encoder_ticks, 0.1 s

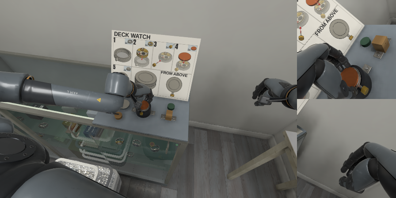R joints 108 84 -115 114 -125 37 -109, 586 -213 182, 22 1 -98, 97 8 22, 8, tips 17 34 123, 25 59 124, 6 59 125, -14 59 121. L joints 41 85 -72 131 30 -42 65, 499 205 60, 0 -1 -100, -95 31 -1, 45, tips 17 -14 124, 26 -75 125, 6 -76 125, -13 -42 57. Torso joints 852. Base. Head 22 50. Camera 121 29 590, 60 24 -77, 37 -93 0
3275,2999,745,3344,622,2466,810,8,17,34,123,25,59,124,6,59,125,-14,59,121,2514,3013,1228,3536,2384,1566,2792,45,17,-14,124,26,-75,125,6,-76,125,-13,-42,57,852,0,0,2048,2298,2616

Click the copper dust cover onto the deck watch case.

3275,2998,745,3343,623,2466,809,9,17,34,123,24,59,124,6,59,125,-14,59,121,2515,3013,1228,3536,2387,1566,2791,46,16,-13,124,26,-76,125,6,-77,125,-13,-41,57,852,0,0,2048,2298,2616
